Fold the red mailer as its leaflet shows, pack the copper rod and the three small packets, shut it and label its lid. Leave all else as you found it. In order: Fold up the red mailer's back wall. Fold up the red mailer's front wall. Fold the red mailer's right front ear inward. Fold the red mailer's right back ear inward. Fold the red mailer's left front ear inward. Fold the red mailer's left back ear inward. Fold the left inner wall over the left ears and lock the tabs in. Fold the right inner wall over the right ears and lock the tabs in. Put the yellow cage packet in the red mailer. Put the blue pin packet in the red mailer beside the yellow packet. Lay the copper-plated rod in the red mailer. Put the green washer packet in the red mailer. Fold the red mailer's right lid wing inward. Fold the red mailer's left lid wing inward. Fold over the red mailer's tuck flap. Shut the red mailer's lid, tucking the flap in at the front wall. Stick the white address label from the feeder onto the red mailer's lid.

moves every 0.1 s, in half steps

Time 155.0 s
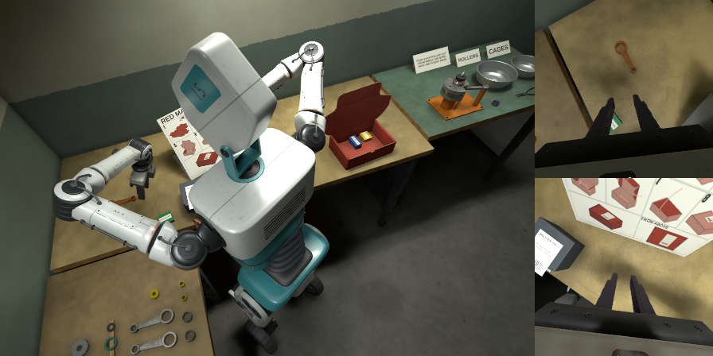C554 R458740463490599510567500575030e528655491 L359746421465594498498502600046e372654354

L406514551501458514500
L417520542502462513500
L431528534501470512500
L454534519500484507500
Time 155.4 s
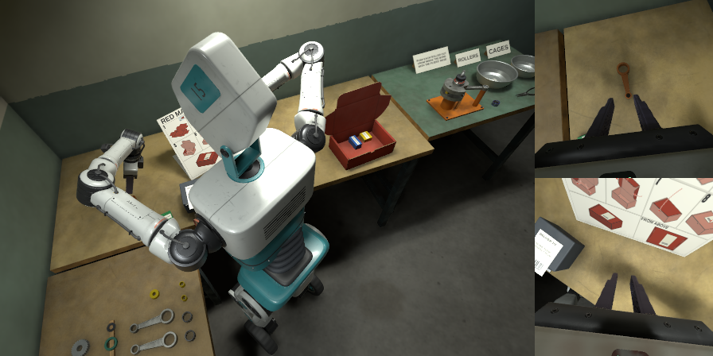C554 R458740463490599510567500575030e528655491 L342750430460591488472501596046e376664369

L476534505
L490522500501500502500
L497510500
hold
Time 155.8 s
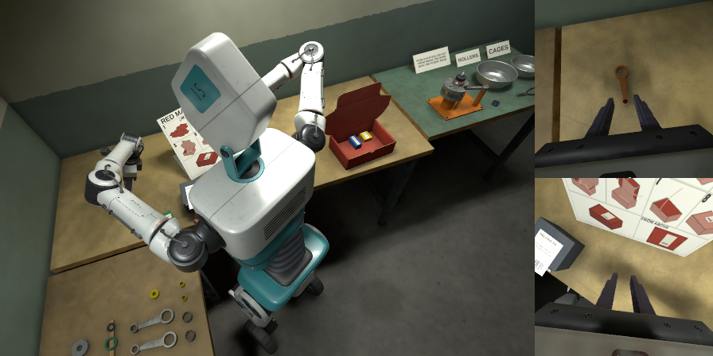C554 R458740463490599509567500575030e528655491 L337756431459590486468500595046e377668371

hold
hold
L485510496502500493503
L471520492505500484500
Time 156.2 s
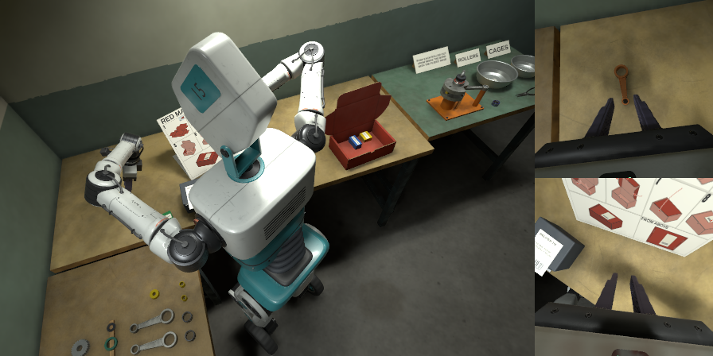C554 R458740463489599509567500575030e529655491 L337756431459590486468500595046e376669371

L460528487508500477500
L456530485509500476500
L460534487509500478500
L468538491505500484500
